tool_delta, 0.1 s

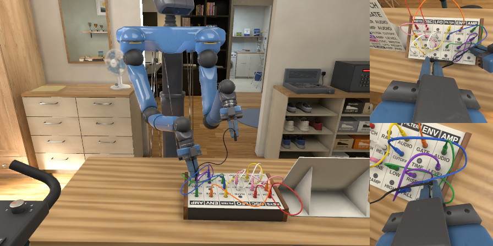R 47 574 900, 25 87 -43, -87 0 -50, 10. L 224 419 981, 13 83 -54, -98 20 7, 10. Base. Camera 1469, 0 35 94, 100 -1 0

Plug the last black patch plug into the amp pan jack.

R499500503500500500490 L500500500500500500490 B500500500
